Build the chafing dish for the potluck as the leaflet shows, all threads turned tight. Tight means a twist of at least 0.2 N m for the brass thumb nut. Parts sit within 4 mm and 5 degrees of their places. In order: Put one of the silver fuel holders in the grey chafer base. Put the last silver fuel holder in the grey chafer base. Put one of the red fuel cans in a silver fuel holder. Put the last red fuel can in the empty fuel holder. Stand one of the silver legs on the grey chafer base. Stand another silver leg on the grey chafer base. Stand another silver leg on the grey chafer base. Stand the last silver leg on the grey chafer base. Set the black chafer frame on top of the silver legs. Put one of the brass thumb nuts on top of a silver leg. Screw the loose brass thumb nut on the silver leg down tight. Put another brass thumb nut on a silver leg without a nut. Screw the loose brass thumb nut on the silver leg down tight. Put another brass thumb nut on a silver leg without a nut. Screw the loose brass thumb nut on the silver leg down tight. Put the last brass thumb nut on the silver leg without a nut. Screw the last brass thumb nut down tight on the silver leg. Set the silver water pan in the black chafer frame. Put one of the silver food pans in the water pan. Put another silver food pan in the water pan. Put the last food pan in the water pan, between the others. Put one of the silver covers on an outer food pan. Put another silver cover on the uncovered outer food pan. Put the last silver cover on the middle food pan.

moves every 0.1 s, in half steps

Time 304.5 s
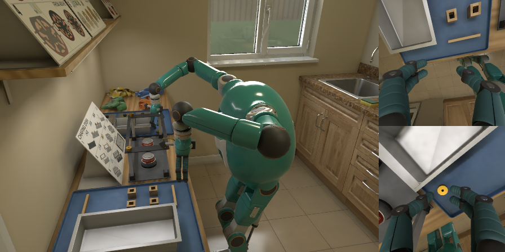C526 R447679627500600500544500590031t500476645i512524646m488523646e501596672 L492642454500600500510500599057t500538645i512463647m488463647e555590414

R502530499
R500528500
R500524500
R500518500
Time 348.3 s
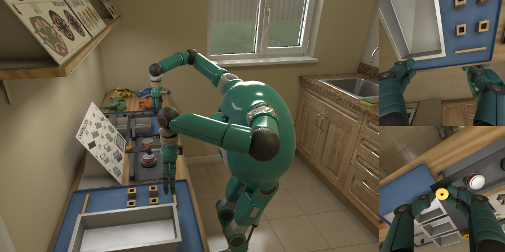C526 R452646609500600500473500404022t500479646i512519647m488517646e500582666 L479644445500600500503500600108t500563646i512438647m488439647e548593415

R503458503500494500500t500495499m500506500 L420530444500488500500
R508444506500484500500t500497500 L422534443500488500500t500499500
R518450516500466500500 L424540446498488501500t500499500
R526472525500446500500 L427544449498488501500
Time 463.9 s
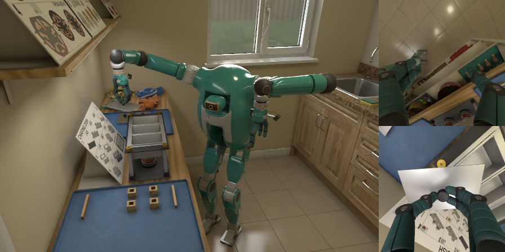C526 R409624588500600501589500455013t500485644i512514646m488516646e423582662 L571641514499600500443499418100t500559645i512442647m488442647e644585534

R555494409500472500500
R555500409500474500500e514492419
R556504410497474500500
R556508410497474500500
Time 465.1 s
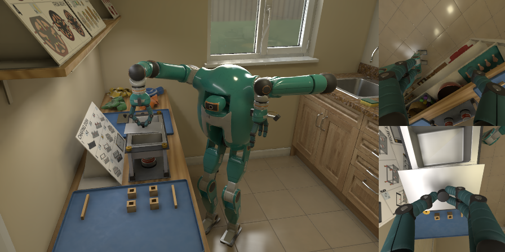C526 R444631532500600501599500512013t500485644i512514646m488516646e446585606 L571641514500600500443499418100t500559645i512442647m488442647e644585534

R527528457498488501500
R515532475497492500500
R505532488
R502522496
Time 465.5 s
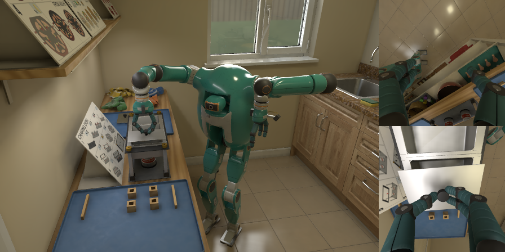C526 R447637527500600500599500517013t500485644i512514646m488516646e451589601 L571641514499600500443499418100t500559645i512442647m488442647e644585534

R502510499
hold
hold
R500500503
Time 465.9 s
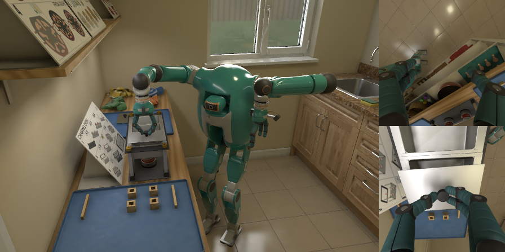C526 R447638527500600500599500517013t500485644i512514646m488516646e451590601 L571641514499600500443499418100t500559645i512442647m488442647e644585534

R498502507
R496504508
R496504511502502499500
R498504510
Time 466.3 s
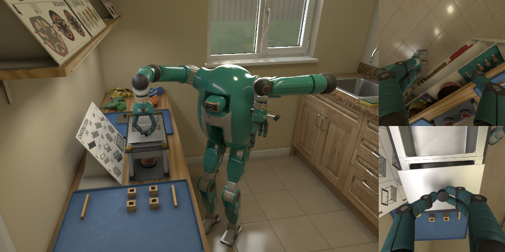C526 R446639529501600500599499516013t500485644i512514646m488516646e449590602 L571641514499600500443499418100t500559645i512442647m488442647e644585534

R498504510500502497500
R498504510
R496504511499502498500
R498504510
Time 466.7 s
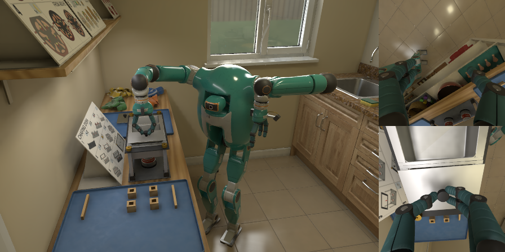C526 R446640531502600500599498515013t500485644i512514646m488516646e446591605 L571641514499600500443499418100t500559645i512442647m488442647e644585534

R498502510502502499500
R498504507
R500506503
R500508500
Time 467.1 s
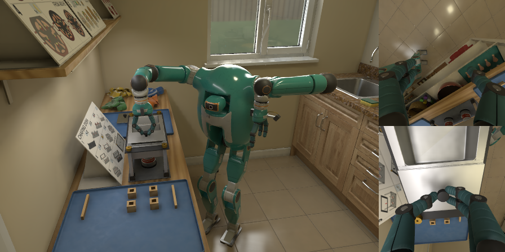C526 R445641532502600501599498514013t500485644i512514646m488516646e445591606 L571641514499600500443499418100t500559645i512442647m488442647e644585534

R500508500
R500508500
R500506500
R500504500
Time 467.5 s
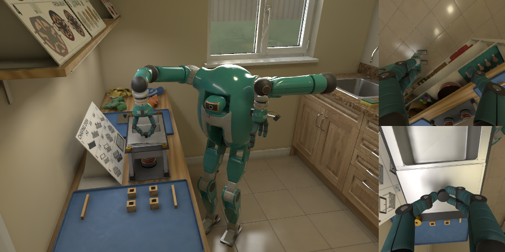C526 R445643532502600501599498514013t500485644i512514646m488516646e444592606 L571641514499600500443499418100t500559645i512442647m488442647e644585534

R500504500499500498500t500513495i500488495
R500506500
R500500500500500500500
hold
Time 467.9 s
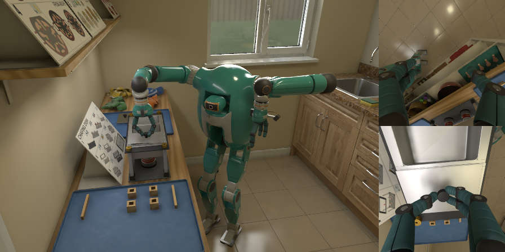C526 R445643532502600500599498514013t500485644i512514646m488516646e444592606 L571641514499600500443500418100t500559645i512442647m488442647e644585534

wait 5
R500498500
R502498499
hold
R502500499
R502502499500500497500
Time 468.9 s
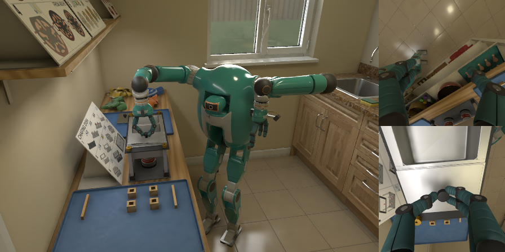C526 R446643532502600500599498514013t500485644i512514646m488516646e444592606 L571641514499600500443499418100t500559645i512442647m488442647e644585534

R500504500
R500506500502500496500
R500504500
R500504500500500497500
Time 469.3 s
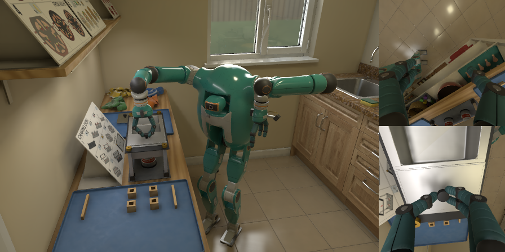C526 R446644532505600501599495514013t500485644i512514646m488516646e445593605 L571641514499600500443499418100t500559645i512442647m488442647e644585534

hold
R500504500
hold
R500500500
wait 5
Rt500511496i500489496m500490497
Rt500505499i500496499m500496499
Rt500499500i500501500m500501500
Rt500498500i500502500m500502500
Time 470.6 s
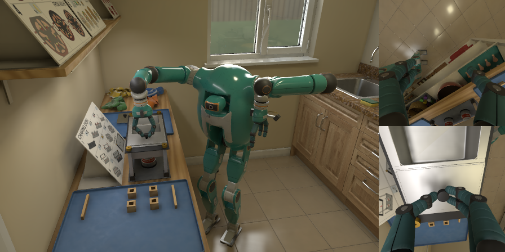C526 R446644532505600501599495514015t500484645i512515646m488517646e444593606 L571641514499600500443499418100t500559645i512442647m488442647e644585534

Rt500497500i500503500m500503500
Rt500496500i500504500m500504500
Rt500489500i500512500m500511500
hold
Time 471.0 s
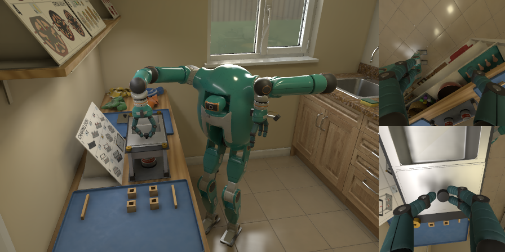C526 R446644532505600501599494514025t500479645i512520646m488521646e444593606 L571641514499600500443499418100t500559645i512442647m488442647e644585534

Rt500492500
hold
Rt500498501
R500498500
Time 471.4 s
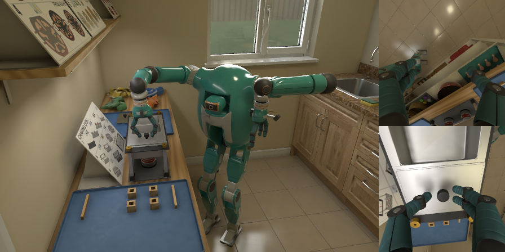C526 R446644532506600501599494514041t500471645i512528646m488529646e444593606 L571641514499600500443499418100t500559645i512442647m488442647e644585534

hold
R500486500
R500472500
R500460500
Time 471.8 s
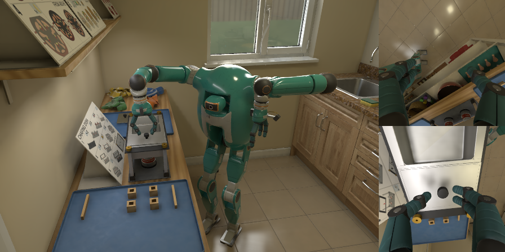C526 R446639532506600501599494514041t500470646i512528646m488529646e445591605 L571641514499600500443499418100t500559645i512442647m488442647e644585534

R500456500
R500458500
R500468500
R500482500
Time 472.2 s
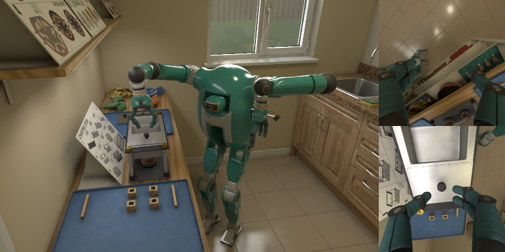C526 R446631532506600501599494514041t500470646i512528646m488529646e447587605 L571641514499600500443499418100t500559645i512442647m488442647e644585534

hold
hold
hold
B500500492
B499500477
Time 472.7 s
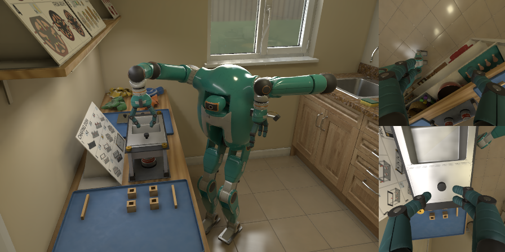C526 R445631532505600501599494513041t500470646i512528646m488529646e448587605 L570641514499600500443499418100t500559645i512442647m488442647e643585533

R498500501 B498500460
B497500446
B497500439
B497500439
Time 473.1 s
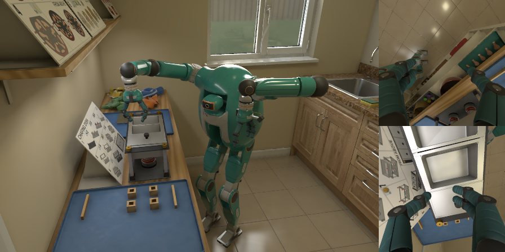C526 R431631551505600500600495498041t500470646i512528646m488529646e445587622 L553641514499600500431500428100t500559645i512442647m488442647e627585522

B497500445
B498500457
B499500474
hold
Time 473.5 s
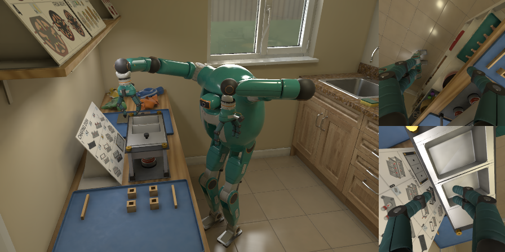C526 R422631569506600499599494485041t500470646i512528646m488529646e444587638 L537641516500600500422500437100t500559645i512442647m488442647e612585514

hold
hold
hold
hold
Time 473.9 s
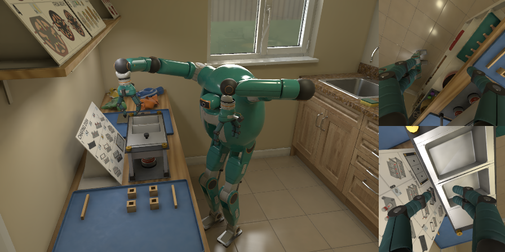C526 R422631568506600499599494485041t500470646i512528646m488529646e444587637 L537641515499600500422499437100t500559645i512442647m488442647e612585514

R499500521500490500500
R498500545500480500500
R494500572498470501500
R495500589498460501500
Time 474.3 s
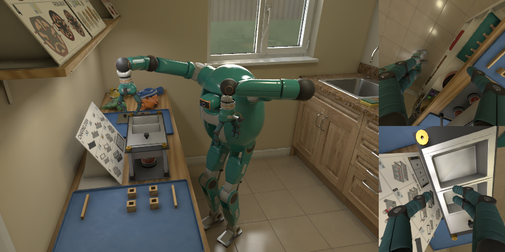C526 R421631577505600500600495499041t500470646i512528646m488529646e439586648 L537641515499600500422499437100t500559645i512442647m488442647e612585514

R494504600501454502500
R494508606501452502500
R495512608500452500500
R495516608500452500500
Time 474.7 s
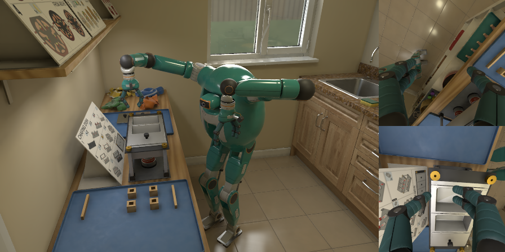C526 R420633600503600501594497534041t500470646i512528646m488529646e433587672 L537641515499600500422499437100t500559645i512442647m488442647e612585514

R495520608500452500500
R494524606501452502500
R494528606501452502500
R494532603500454500500
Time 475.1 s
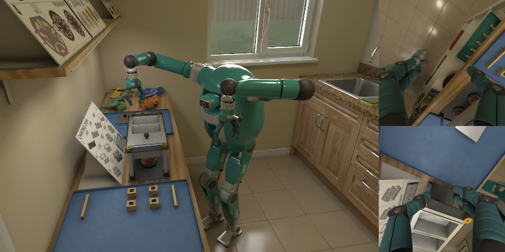C526 R419638623502600502576498565041t500470646i512528646m488529646e434590695 L537641515499600500422499437100t500559645i512442647m488442647e612585514

R494536603500454500500
R494540600500454500500
R494546600500454500500
R495548598498456501500
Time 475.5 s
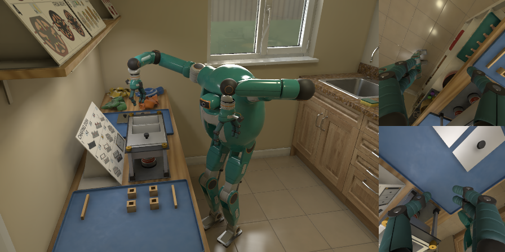C526 R417647646501600502549498587041t500470646i512528646m488529646e441591715 L537641515499600500422499437100t500559645i512442647m488442647e612585514

R495552595498458501500
R494556593500458500500
R495560592500458500500
R494558588498460501500
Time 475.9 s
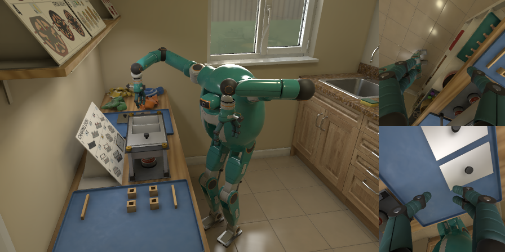C526 R416659666500600501519499598041t500470646i512528646m488529646e452589730 L537641515499600500422499437100t500559645i512442647m488442647e612585514

R495554579498464501500
R496550571500468500500
R497542559500474500500
R495534548498478501500
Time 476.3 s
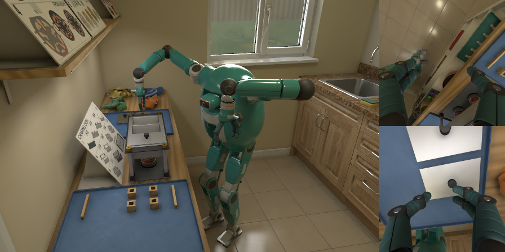C526 R415670682500600500495500600041t500470646i512528646m488529646e460587736 L537641515499600500422499437100t500559645i512442647m488442647e612585514

R496526537498482501500
R499520527500488500500
R500510516
hold
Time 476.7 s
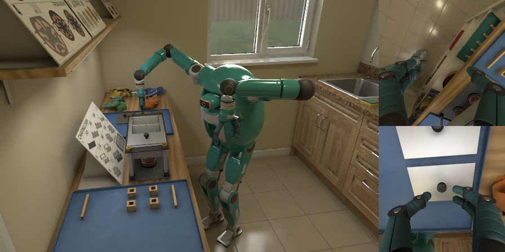C526 R415674688500600500486500599041t500470646i512528646m488529646e462586738 L537641515499600500422499437100t500559645i512442647m488442647e612585514

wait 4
R499500498
hold
hold
hold
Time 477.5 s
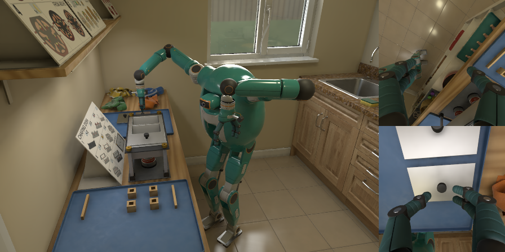C526 R415674688500600500486500599041t500470646i512528646m488529646e462586738 L537641515499600500422499437100t500559645i512442647m488442647e612585514

R499514498500498500500
R496526498
R496532498
R496532498
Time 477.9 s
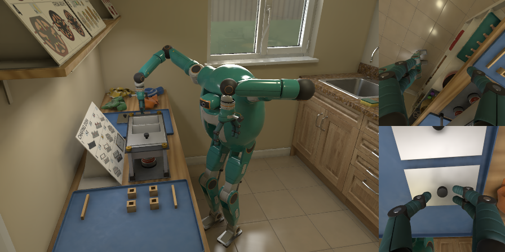C526 R414680687500600500485500599041t500470646i512528646m488529646e460587737 L537641515499600500422499437100t500559645i512442647m488442647e612585514

R500526500
R500518500
R500510500
hold
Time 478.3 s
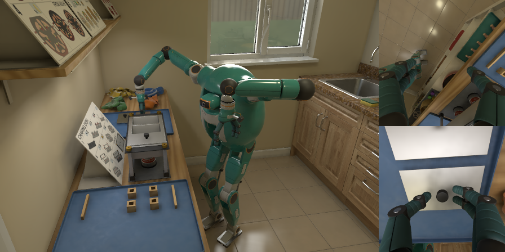C526 R414683687500600500485500599041t500470646i512528646m488529646e458589736 L537641515499600500422499437100t500559645i512442647m488442647e612585514

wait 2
Rt500509500i500493501m500492501
Rt500512500i500489501m500489501
Rt500512500i500489500m500488500
Rt500502500i500495500m500495500
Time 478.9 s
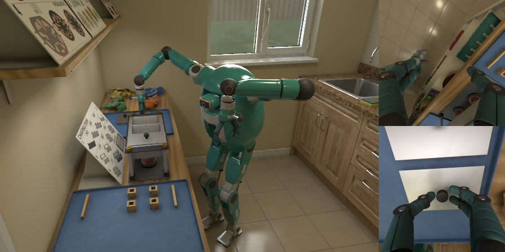C526 R414683687500600500485500599023t500480646i512520647m488520647e458589736 L537641515499600500422499437100t500559645i512442647m488442647e612585514

Rt500506498i500495498m500495498
Rt500512496i500491497m500491497
Rt500518493i500487495m500487495
Rm500487495
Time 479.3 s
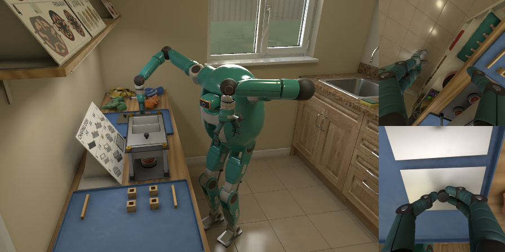C526 R414683687500600500485500599014t500485645i512514645m488517646e458589736 L537641515499600500422499437100t500559645i512442647m488442647e612585514

R500490500t500512495i500493498m500487496
R502474499t500509497i500495499m500489497
R502454490500496500500
R505438478500490500500
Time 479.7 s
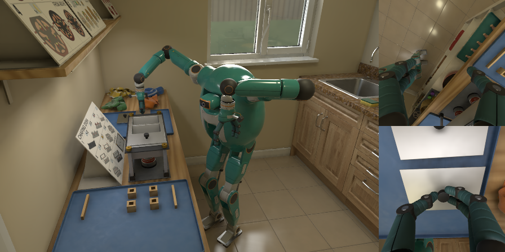C526 R414678687500600500484500599013t500485645i512514645m488517647e460587737 L537641516499600500422499437100t500559645i512442647m488442647e612585514

R508428460500480500500t500512495i500494498m500488496
R515426439500470500500t500514494i500493497m500487495
R517428426500464500500t500515493i500491496m500486494
R518430421500464500500
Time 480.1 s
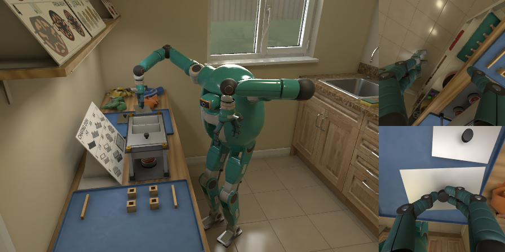C526 R417662675500600500464500593013t500485645i512513645m488517647e458587735 L537641515499600500422499437100t500559645i512442647m488442647e612585514

R519430419502464499500i500492497
R519430419502462499500e459504456
R518432418500460500500
R518436415500460500500
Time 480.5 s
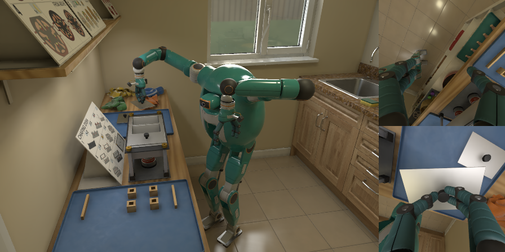C526 R421647657500600500439500579012t500486645i512513645m488517646e449588726 L537641516499600500422499437100t500559645i512442647m488442647e612585514

R519444412500460500500
R519448407500458500500
R521454405499456498500
R522462404499454498500
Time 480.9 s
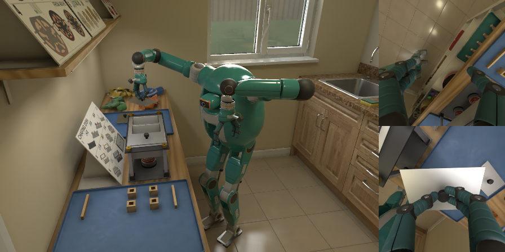C526 R425635637500600500417500556012t500486645i512513645m488517646e439589709 L537641515499600500422499437100t500559645i512442647m488442647e612585514

R524470400500452500500
R522480397500452500500e473500401
R523490396500452500500e482498399
R523496399498452501500e489500401
